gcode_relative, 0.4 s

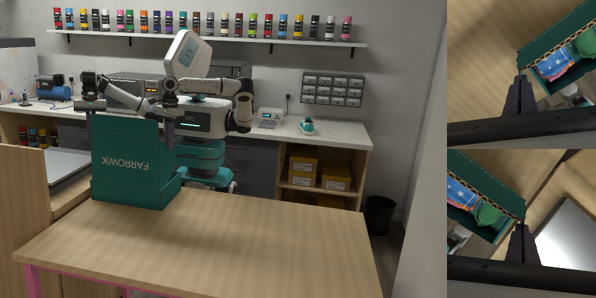R 451 -342 275, 6 0 -100, 50 -87 3, 2. L 437 20 275, 6 0 -100, -43 -90 -3, 2. Base. Camera 1747 619 747, -91 -25 -32, -28 96 4

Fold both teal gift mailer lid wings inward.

T1 G91 G1 X-6.6 Y7.8 Z-2.0 A0.6 B-0.9 C-8.9 S4.9
T2 G91 G1 X-6.1 Y-7.7 Z-1.2 A-0.8 B-1.1 C8.9 S4.9
